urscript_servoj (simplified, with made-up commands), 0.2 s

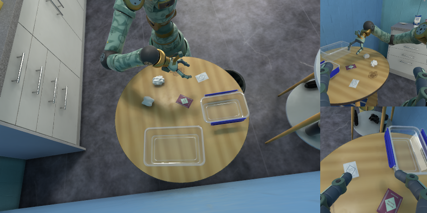R joints 34 59 -8 118 83 -72 67, 436 -205 159, 53 55 -64, 80 -59 14, 46, tips 0 -29 96, 0 28 97. L joints 56 39 -6 100 -50 89 -129, 379 133 309, -15 -98 -12, -99 15 -1, 83, tips 0 50 96, 0 -49 97. Torso joints 266. Camera 738 -477 800, -38 13 -92, 65 75 -16
right: servoj([0.5910, 1.0232, -0.1410, 2.0575, 1.4563, -1.2480, 1.1608])
right: rq_move(113)
right: set_thumb([0.000, -0.029, 0.096])
right: set_index([0.000, 0.028, 0.097])
left: servoj([0.9765, 0.6758, -0.1086, 1.7496, -0.8689, 1.5578, -2.2544])
left: rq_move(0)
left: set_thumb([0.000, 0.050, 0.096])
left: set_index([0.000, -0.049, 0.097])
set_torso([0.266])

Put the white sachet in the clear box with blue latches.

right: servoj([0.6339, 0.9439, -0.2604, 1.9888, 1.4802, -1.2949, 1.0558])
right: rq_move(112)
